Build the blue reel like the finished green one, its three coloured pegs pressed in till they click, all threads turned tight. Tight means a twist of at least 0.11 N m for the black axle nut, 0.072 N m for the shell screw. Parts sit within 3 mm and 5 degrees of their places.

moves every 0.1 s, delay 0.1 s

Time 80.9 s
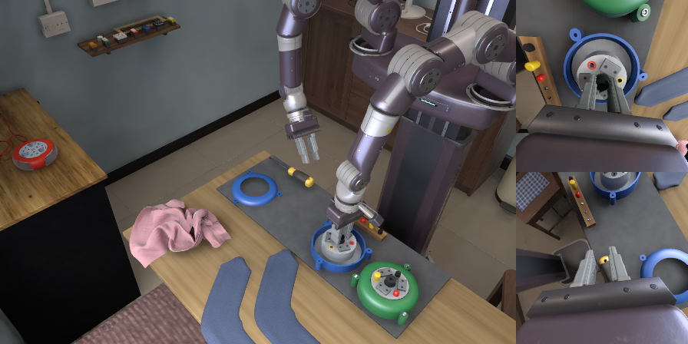C542 R546715505528579446412500453027e533600538 L562729440500600500412500452023e587608452

L501501500500513501500
L501499500500496500500
hold
hold
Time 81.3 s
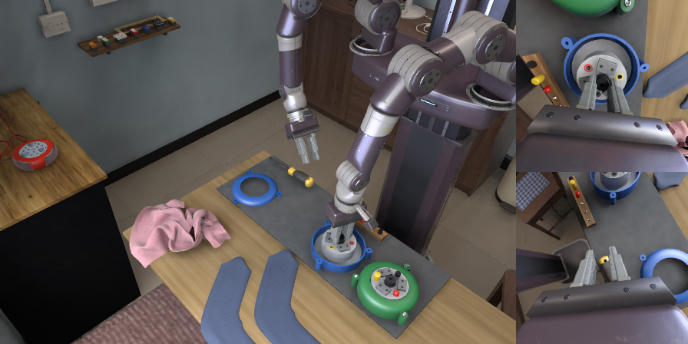C542 R546715505528579446412500453027e533600538 L562729440500600500409500459023e587608452

hold
hold
L501501500
L501502500
L501502500500502500500
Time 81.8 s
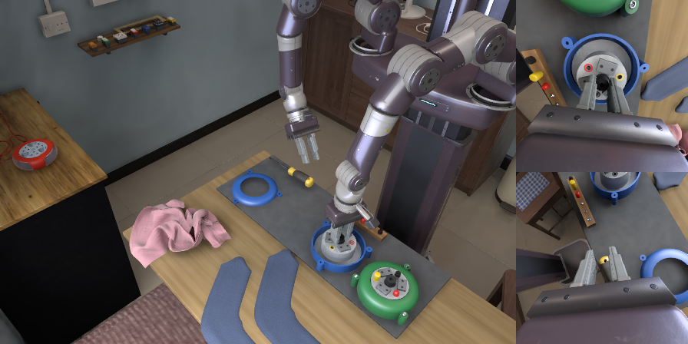C542 R546715505528579446412500453027e533600538 L562729440500600500409500458023e587608452

L501502500500504500500
hold
L501502500500502500500
hold
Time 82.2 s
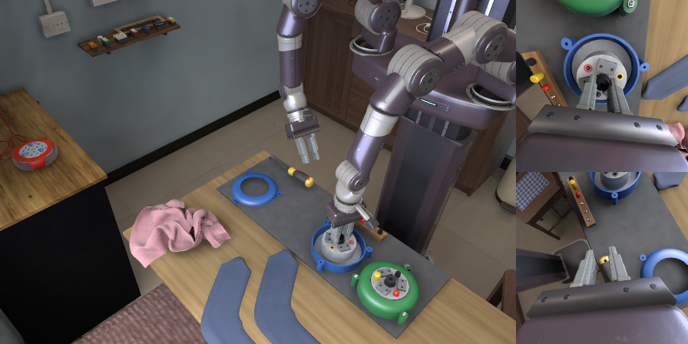C542 R546715505528579446412500453027e533600537 L562729440500600500408500461023e587608452

hold
L501499500500500500500
hold
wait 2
L501499500500500500510
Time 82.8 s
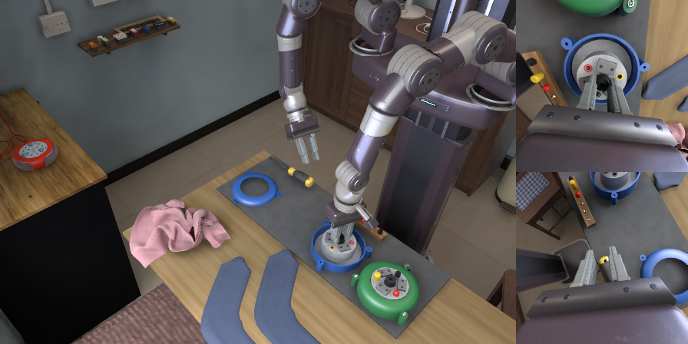C542 R546715505528579446412500453027e533600538 L562729440501600500408500461023e587608452

L501499500500500500506
hold
hold
R504500497 L501497500
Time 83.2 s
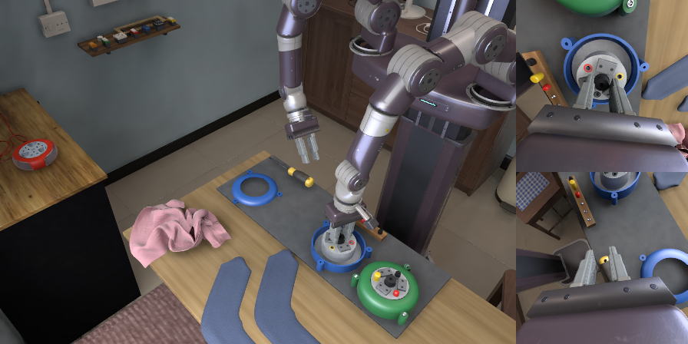C542 R546715505528579446412500453027e533600538 L562729440501600500408501461029e587608452

R512501489 L501490500500501501500
R521503479 L504481500499501501500
R530504469 L511470497497499499500
R537503462 L522466494493495498500
